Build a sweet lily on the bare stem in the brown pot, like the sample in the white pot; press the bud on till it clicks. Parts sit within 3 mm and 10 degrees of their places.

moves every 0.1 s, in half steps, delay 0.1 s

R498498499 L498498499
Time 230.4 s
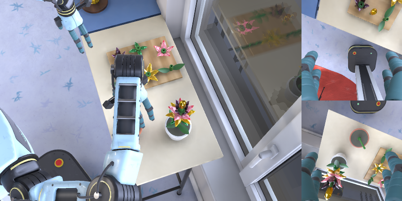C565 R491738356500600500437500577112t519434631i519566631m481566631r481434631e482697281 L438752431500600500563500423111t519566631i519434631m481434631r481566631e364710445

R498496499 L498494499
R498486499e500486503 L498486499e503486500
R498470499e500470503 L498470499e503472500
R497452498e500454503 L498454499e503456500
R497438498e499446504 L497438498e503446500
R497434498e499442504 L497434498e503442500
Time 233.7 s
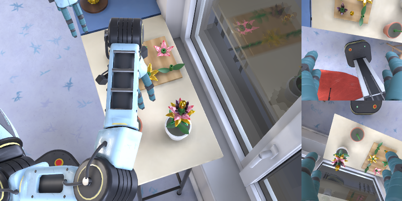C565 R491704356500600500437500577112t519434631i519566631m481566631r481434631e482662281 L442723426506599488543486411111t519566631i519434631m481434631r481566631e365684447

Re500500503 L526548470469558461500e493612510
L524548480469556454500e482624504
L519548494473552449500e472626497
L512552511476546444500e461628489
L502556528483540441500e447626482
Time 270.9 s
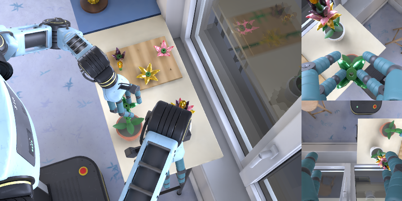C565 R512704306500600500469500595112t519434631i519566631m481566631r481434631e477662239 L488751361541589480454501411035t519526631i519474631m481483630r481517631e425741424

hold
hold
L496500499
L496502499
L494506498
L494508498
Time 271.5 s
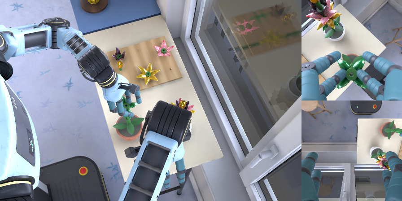C565 R512704306500600500469500595112t519434631i519566631m481566631r481434631e477662239 L488752361541589480454501411035t519526631i519474631m481483630r481517631e424741424

L494510498
L496510499
L496510499
L498510501
L498510501
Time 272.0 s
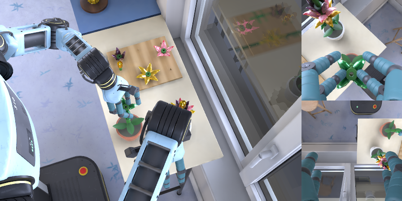C565 R512704306500600500469500595112t519434631i519566631m481566631r481434631e477662239 L487754361541589480454501411035t519526631i519474631m481483630r481517631e423741424

hold
hold
hold
hold
L496516499500502500500
L496534499
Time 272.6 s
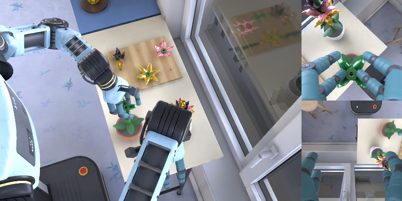C565 R512704306500600500469500595112t519434631i519566631m481566631r481434631e476662239 L487755361541589480454501411035t519526631i519474631m481483630r481517631e422742425

L496556499500504500500
L496570499500506500500
L496574499
L496570499e467520500
L496558499e474518497
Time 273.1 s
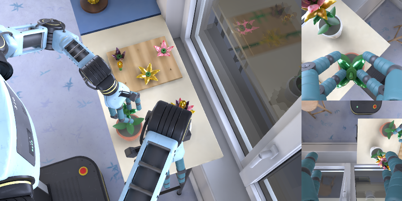C565 R512704306500600500469500595112t519434631i519566631m481566631r481434631e476662239 L487765361540589479452501412035t519526631i519474631m481483630r481516631e418744426

L498542499e482514497
L496526499e488508499
L496512499500502500500e494504500
hold
hold
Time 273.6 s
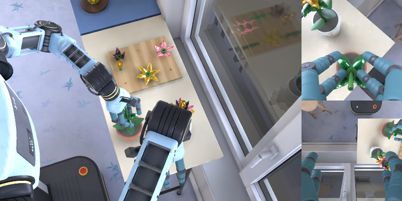C565 R512704306500600500469500595112t519434631i519566631m481566631r481434631e476662239 L487774361540589478451501413035t519526631i519474631m481483630r481516630e414746425

hold
Lm500508497r500492497
L498498499m500503499r500497499
L498496499t500501500i500499500m500499500r500501500
L496494501t500504500i500496500m500497500r500504500
L490482506t500506500i500494500m500496500r500505500
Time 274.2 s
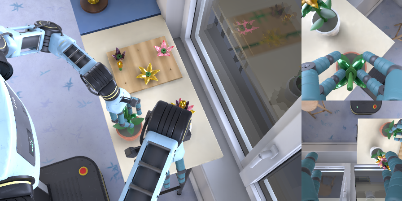C565 R512704306500600500469500595112t519434631i519566631m481566631r481434631e476662239 L487774361540589478451501413036t519526631i519474631m481481631r481517631e414746425

L481466510t500516500i500484500m500478500r500522500
L470438519t500513500i500487500r500522500
L463416530499502498500t500508500
L467406549497504497500
L480410571497508497500r500504500
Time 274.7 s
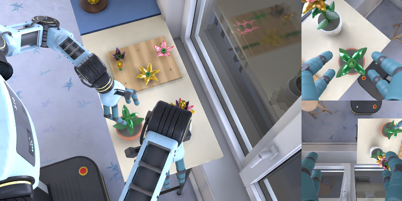C565 R512704306499600500469500595112t519434631i519566631m481566631r481434631e477662239 L483764364540589478450501413066t519542631i519459631m481460631r481539631e413744428

L503442594497510497500e456460549
L526480608497510495500
L541520614495510495500
L546548611496510493500
L545568607496510493500
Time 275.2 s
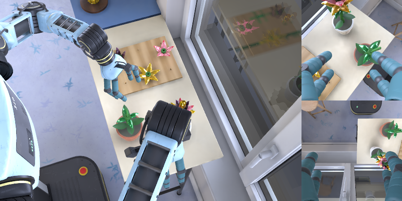C565 R512704306500600500469500595112t519434631i519566631m481566631r481434631e477662240 L486757383541587472445499417067t519542631i519458631m481459631r481542631e405736437

L544580600498510493500
L543588598498510493500
L541592595498510493500
L540594595496508493500
L540594595498508493500
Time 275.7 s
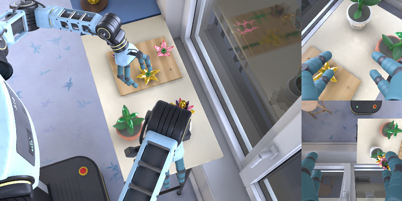C565 R512704306500600500469500595112t519434631i519566631m481566631r481434631e476662239 L495773402542584466438499421067t519542631i519458631m481459631r481542631e398735439

L539592591498508493500
L538588586
L531574572499504496500
L525558556
L514536533501502498500
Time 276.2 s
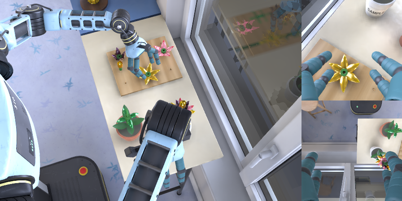C565 R512704306500600500469500595112t519434631i519566631m481566631r481434631e476662239 L503790420543582462435499424067t519542631i519458631m481459631r481542631e402739436

hold
L501506504
hold
hold
hold
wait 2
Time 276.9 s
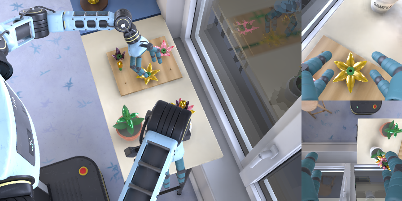C565 R512704306500600500469500595112t519434631i519566631m481566631r481434631e476662239 L504794423543582462434499425067t519542631i519458631m481459631r481542631e405740435

L499498498
hold
L501498498
hold
L499498498
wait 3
L500516500
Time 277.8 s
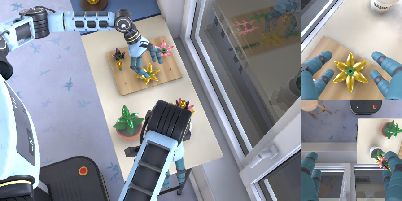C565 R512704306500600500469500595112t519434631i519566631m481566631r481434631e476662239 L504794423543582462434499425067t519542631i519458631m481459631r481542631e405740435

L500536500
L502556501502498499500
L500568500
L500562500
L499550498
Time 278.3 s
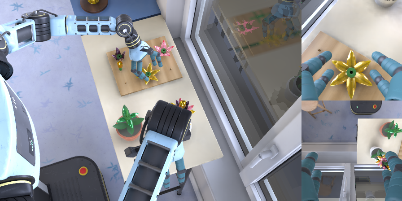C565 R512704306500600500469500595112t519434631i519566631m481566631r481434631e476662239 L505802423543582462435500424067t519542631i519458631m481459631r481542631e406742433

L498532499
L498516499500500500500
hold
hold
hold
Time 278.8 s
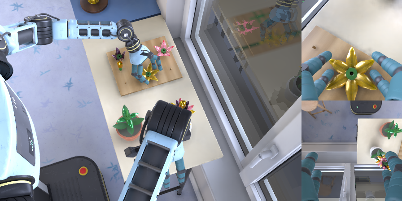C565 R512704306500600500469500595112t519434631i519566631m481566631r481434631e476662239 L505808423543582462435500424067t519542631i519458631m481459631r481542631e407744430

hold
Lm500510500r500489500
Lm500507502r500494502
Lm500512499r500488499
Lm500512499r500488499
Lm500512498r500488498
Lm500512498r500488498
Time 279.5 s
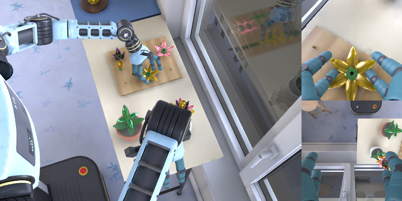C565 R512704306500600500469500595112t519434631i519566631m481566631r481434631e476662239 L505808423543582463435500424067t519542631i519458631m481467631r481533631e407744430

Lm500512498r500488498
hold
hold
L499482498
L497460497e494496507
L497428495
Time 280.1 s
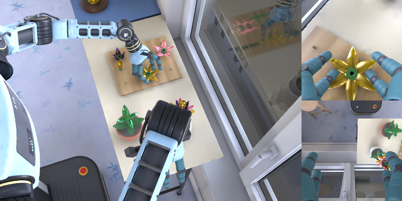C565 R512704306500600500469500595112t519434631i519566631m481566631r481434631e476662239 L505807423543582463435500424067t519542631i519458631m481468631r481533631e407744431

L495402488
L491384477
L488376460
L480376441
L474384423
